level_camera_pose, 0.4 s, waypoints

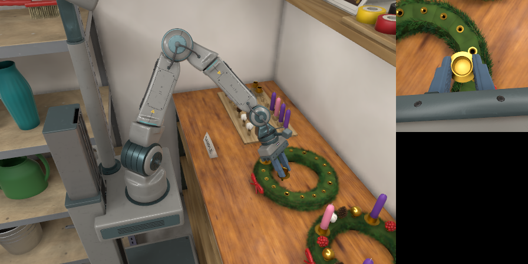R 286 789 789, 43 82 -37, -66 0 -75, 28. Base. Camera 909, -1 61 79, 100 2 0
R572697447543582463434500425028 B500500500

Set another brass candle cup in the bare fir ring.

R573698441543582462434500425026
